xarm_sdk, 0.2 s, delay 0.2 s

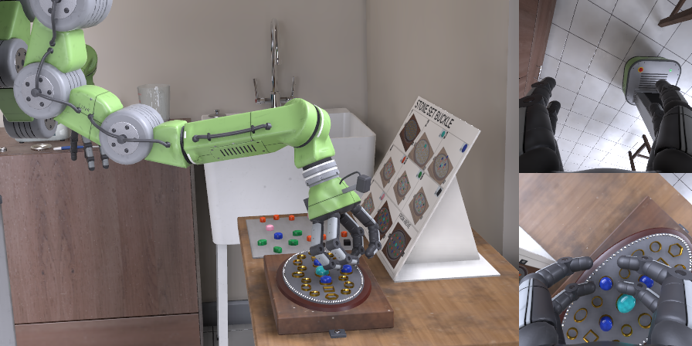R 416 -566 58, 14 -40 -91, -94 -34 0, 27, tips 18 -22 130, 18 22 131, -18 21 131, -18 -21 130. L 277 426 87, 0 0 -100, 0 -100 0, 126, tips 18 74 147, 18 -74 147, -18 -74 147, -18 74 147. Base. Camera -367 -1688 541, 46 86 -23, 87 -48 -4
right.set_servo_cartesian([415.7, -565.6, 57.6, 179.9, -24.9, -70.0])
right.set_gripper_position(185)
right.move_thumb(18.4, -21.8, 130.5)
right.move_index(18.4, 21.6, 130.7)
right.move_middle(-18.4, 21.2, 130.7)
right.move_ring(-18.4, -21.0, 130.5)
left.set_servo_cartesian([277.5, 426.0, 86.8, -179.9, 0.1, 0.0])
left.set_gripper_position(850)
left.move_thumb(18.4, 74.0, 146.6)
left.move_index(18.4, -74.1, 146.5)
left.move_middle(-18.4, -74.1, 146.5)
left.move_ring(-18.4, 74.1, 146.5)
base.move(0.0, 0.0, 0.0)

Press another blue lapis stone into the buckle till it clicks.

right.set_servo_cartesian([415.8, -565.8, 63.3, 179.9, -24.9, -70.0])
right.move_thumb(18.4, -21.4, 130.5)
right.move_index(18.4, 21.7, 130.6)
right.move_middle(-18.4, 20.9, 130.3)
left.set_servo_cartesian([277.4, 426.2, 86.7, -180.0, 0.1, 0.0])
base.move(0.0, 0.1, 0.0)
